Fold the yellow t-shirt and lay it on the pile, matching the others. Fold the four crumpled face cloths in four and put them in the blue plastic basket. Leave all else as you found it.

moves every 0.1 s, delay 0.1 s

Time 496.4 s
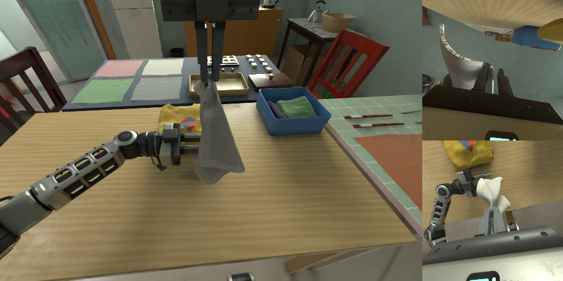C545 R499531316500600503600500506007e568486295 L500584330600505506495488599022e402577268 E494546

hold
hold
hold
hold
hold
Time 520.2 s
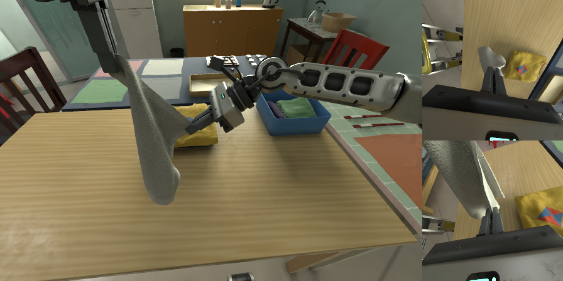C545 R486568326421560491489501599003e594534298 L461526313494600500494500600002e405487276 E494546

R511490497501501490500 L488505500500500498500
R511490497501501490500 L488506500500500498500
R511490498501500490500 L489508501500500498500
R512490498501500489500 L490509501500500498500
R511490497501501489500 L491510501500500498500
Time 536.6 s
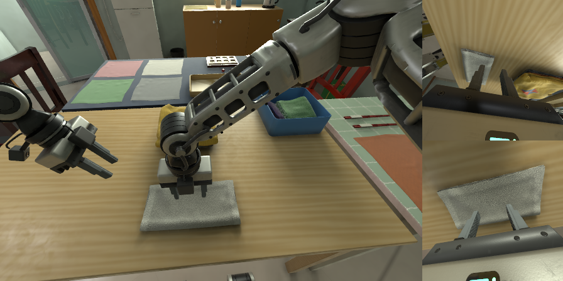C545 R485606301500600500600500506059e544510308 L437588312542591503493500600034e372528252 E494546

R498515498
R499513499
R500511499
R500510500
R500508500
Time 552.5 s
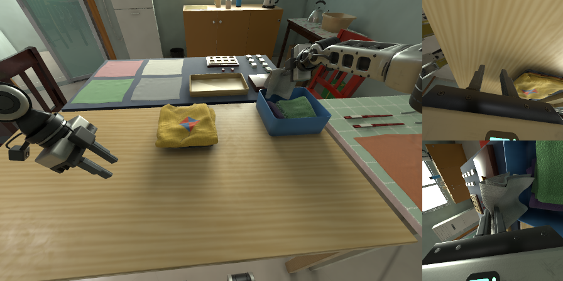C545 R576573417495560579504580440008e586527303 L437588312542591503493500600034e372528252 E494546

hold
hold
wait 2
R501501497
R501502493500500500500
R501502489499500500500
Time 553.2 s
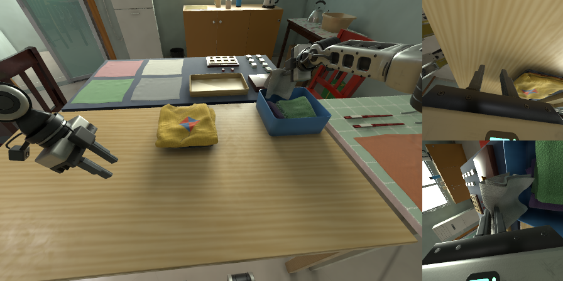C545 R576573417495561579504580440008e587527302 L437588312542591503493500600034e372528252 E494546

R500502487498500500500
R501503486497500500500
R502504485497500500500
R501504485497500500500
R501505486497500500500
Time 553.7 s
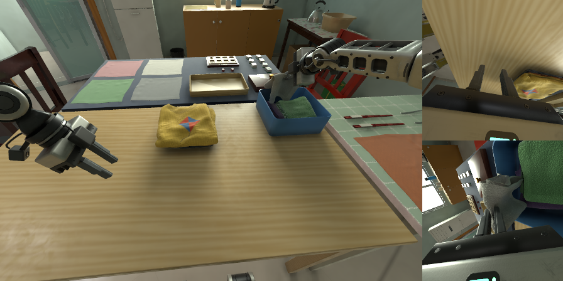C545 R576575409495564577504577436008e593523298 L437588312542591503493500600034e372528252 E494546

R501505486497500500500
R502505486497500500500e508494494
R502505486497500500500e507493494
R501506486497500500500
R501508486496500500500
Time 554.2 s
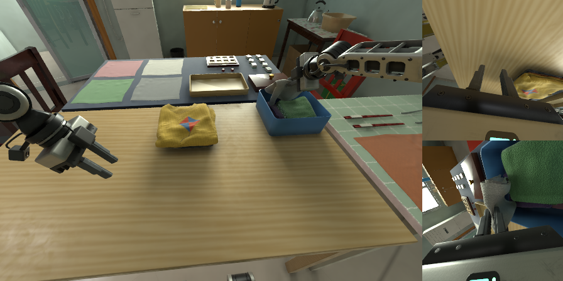C545 R577577402495568573504573432008e598520295 L437588312542591503493500600034e372528252 E494546

R502509487496500499500
R501509487496500499500
R501509487496500500500
R501510489497500500500
R501510491497500500500
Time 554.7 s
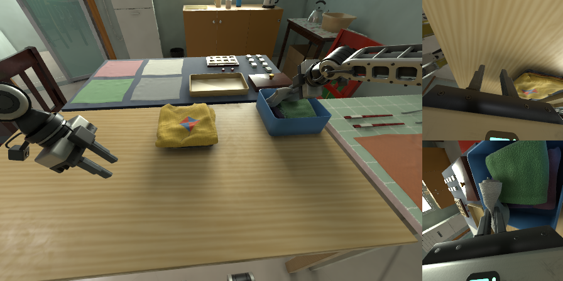C545 R577582395496573568505569427008e602520292 L437587312542591503493500600034e372528252 E494546

R501511492497500500500e504507498
R501510493497500500500e505508496
R501510493497500500500
R500509494
R500510495498500500500
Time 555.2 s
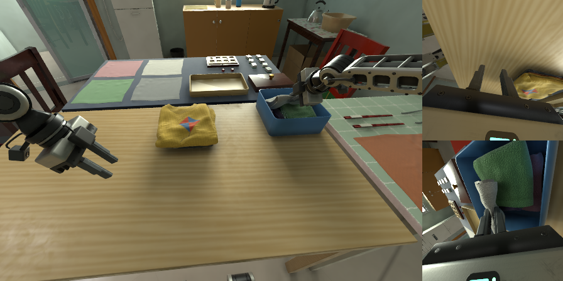C545 R578588390495576565505565424008e604523290 L437588312542591503493500600034e372528252 E494546

R501509496498500500500
R500506497498500500500
R500504498
R500503499
hold
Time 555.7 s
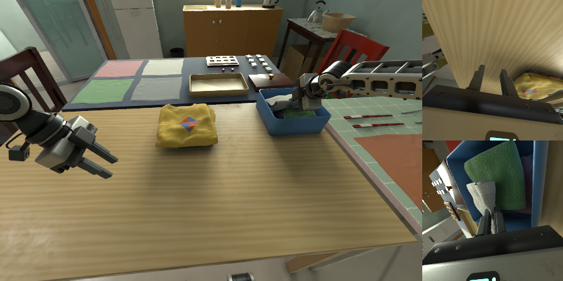C545 R578592388495577563505563423008e604524290 L437588312542591503493500600034e372528252 E494546

R500500500
hold
R500500500500500500510
R500501499
R500503498499500500514
R500501497
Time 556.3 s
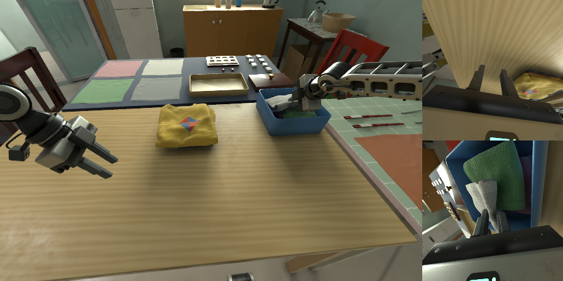C545 R578592388495577563505563423018e604524290 L437588312542591503493500600034e372528252 E494546

R500499496
R501497494
R500497492
R501495490
R501493488
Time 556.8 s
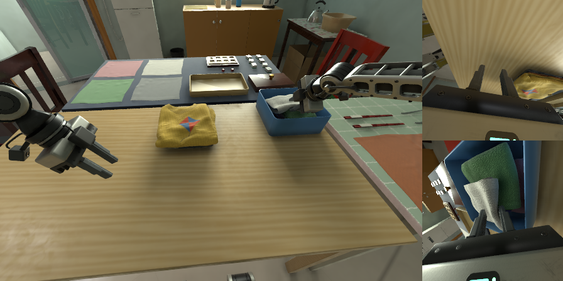C545 R578592385495578563505563422028e606524288 L437588312542591503493500600034e372528252 E494546

R501492490
R500492493500500499504
R498490496
R497489498499500500505
R496486500497500500500
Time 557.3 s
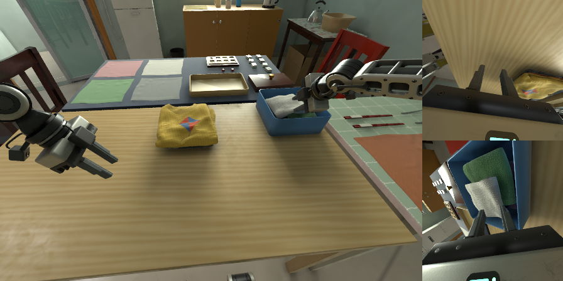C545 R578587381496578563505563422032e609522284 L437588312542591503493500600034e372528252 E494546

R494485500496500500503
R493485499496500500500
R492486500496500500500
R491486502497500500500e492490506
R491487504497500500504
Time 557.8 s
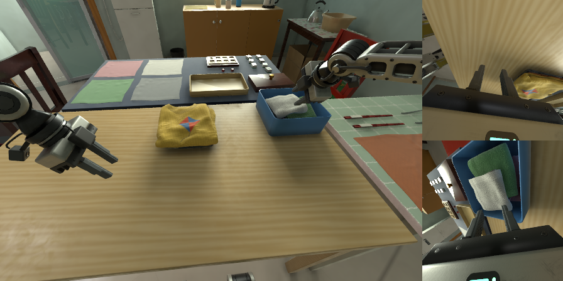C545 R575579381496582557505558418040e608518286 L437588312542591503493500600034e372528252 E494546

R490487506496500499500
R489488509496500499500
R489489511497500500500
R490491510497500500500
R491493509
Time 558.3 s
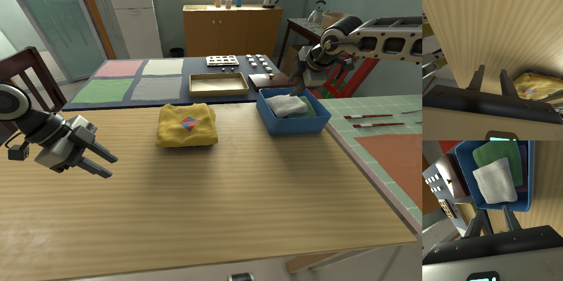C545 R570572385497585552506552415044e601514291 L437587312542591503493500600034e372527252 E494546

R493494507499500500503
R497497504
hold
R500500500
hold
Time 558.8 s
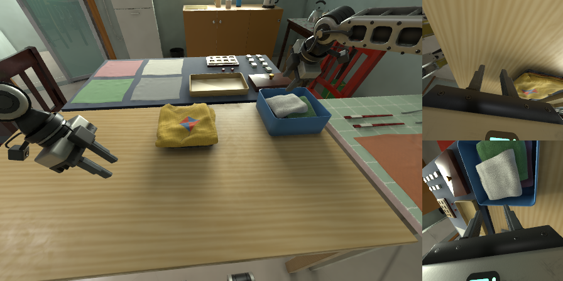C545 R567570388497586550506550414047e597514294 L437587312542591503493500600034e372528252 E494546

hold
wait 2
R505501500501498500503
R511502501502497501508
R516503501504495501500
R519503502505494501506
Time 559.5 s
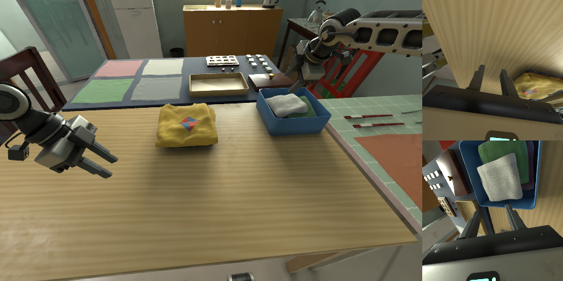C545 R570570388494585552508552415055e599514293 L437587312542591503493500600034e372528252 E494546

R522504502506492502500
R524504502506491503508
R527505502507491502500
R528504502508491502507
R528505502508491502500
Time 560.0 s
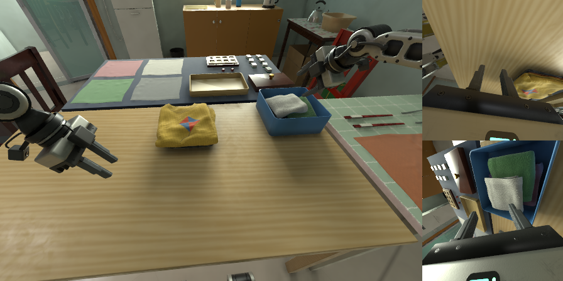C545 R583573389483578560519562424076e607520286 L437587312542591503493500600034e372528252 E494546

R528505503507490502507
R526505503507490502500
R524504502507491502505
R522504501506493502500
R519503501505493502500
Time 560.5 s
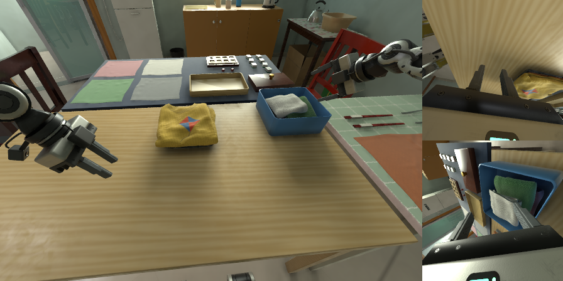C545 R597575390469569566528573437088e612529282 L437587312542591503493500600034e372528252 E494546

R514502501505494501500
R510502501504496500500
hold
R501500500500500500503
hold
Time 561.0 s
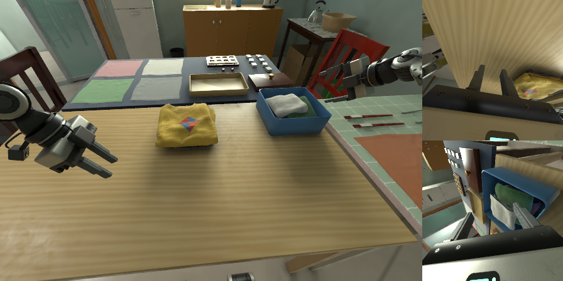C545 R603576390463564568531577444088e612533282 L437587312542591503493500600034e372528252 E494546

R500500500
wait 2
R498497495499500500500 L499498499500500500503
R497493488498501499505 L499497498500500500507
R496489481497502498500 L498495497
R495488477496503498504 L497493497500500500507
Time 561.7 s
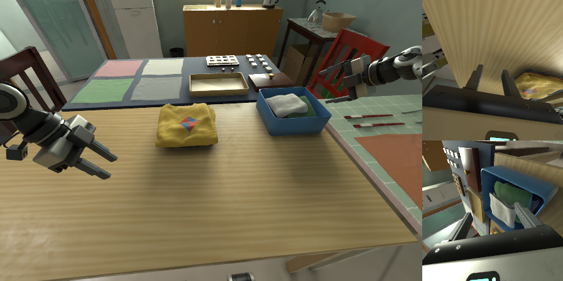C545 R602575387464565567531576442096e614531279 L437587311542591503493500600041e372527252 E494546

R493486474496503498500 L497492497
R492486471495503498503 L497492496500500500507
R492486469495503498500 L496491496
R491487469495502498500 L496490496500500500509
R491489470495502498500 L496489495
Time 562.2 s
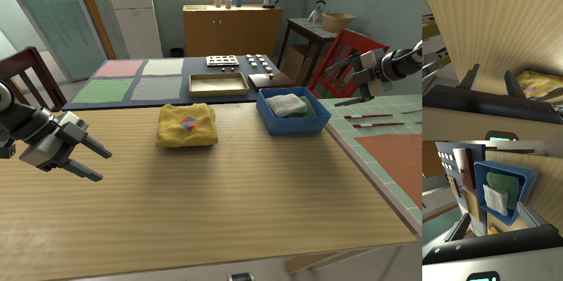C545 R598567373471572563530570435103e621527266 L435582309542591503493500600055e371527249 E494546

R491492470495501498503 L496489494500500500508
R490494470495500498500 L496489494
R489495470495499498500 L495488495500500500509
R487496468494499498500 L495488495
R486497466494499497500 L496489494499501500508
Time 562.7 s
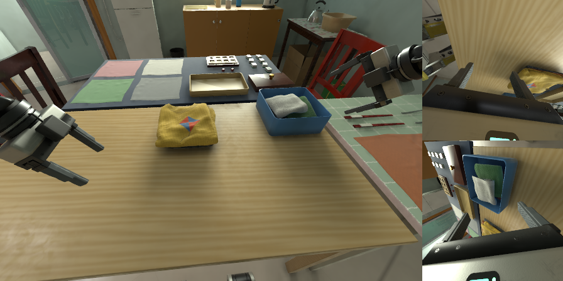C545 R593563356475578557532562428106e625527256 L433576307542591503493500600081e370526245 E494546

R485497465494498497500 L496489494
R485497465494498498503 L496489495500500500507
R484497465494498498500 L496489495
R484498465495497497500 L496490495500500500507
R485498467495497497500 L496491496
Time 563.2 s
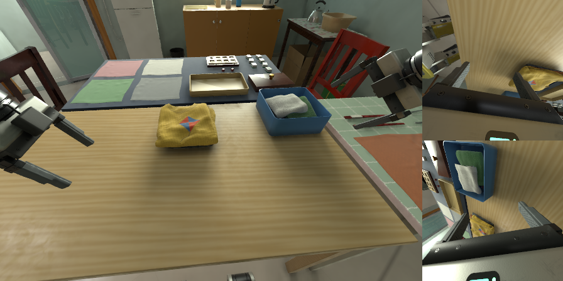C545 R584561337478585548536552423109e627529247 L430570304542591503494500600096e369526241 E494546

R486498470495497498500 L497492496500500500504
R487498473495498498500 L497493497
R489499476496498499500 L498494497
R491499482497498499500 L498495498
R494500487497498499500 L499496499
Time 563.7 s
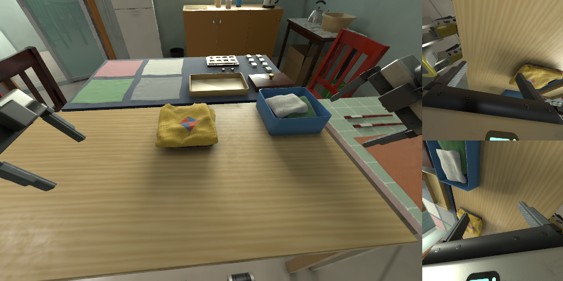C545 R577560321480590540542545421109e627530242 L429566302542591503494500600107e369525239 E494546

R497500493
hold
R500500500
hold
hold
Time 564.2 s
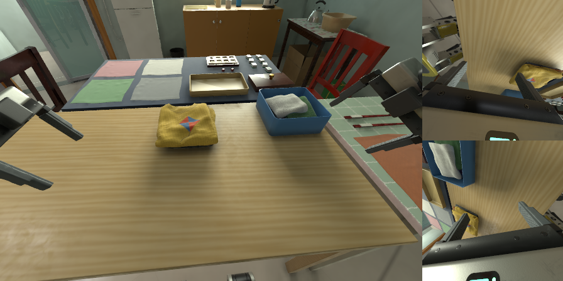C545 R575560318480591537544542420109e627530242 L428565301542591503494500600107e369525238 E494546

hold
hold
hold
hold
hold
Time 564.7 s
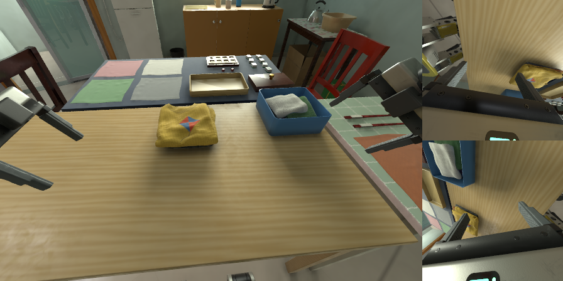C545 R575560318480591537544542420109e627530242 L428565301542591503494500600107e369525238 E494546

done
